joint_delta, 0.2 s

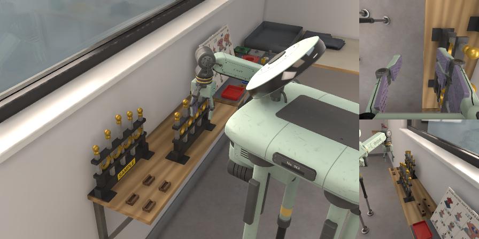R joints 86 111 -48 120 -49 111 -55, 511 -91 280, 2 -1 -100, 97 26 2, 60. Torso joints 583. Base. Camera -304 933 1096, 57 -62 -55, -74 -68 0

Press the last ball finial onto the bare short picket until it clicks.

R573497524548535487481499 B500500500
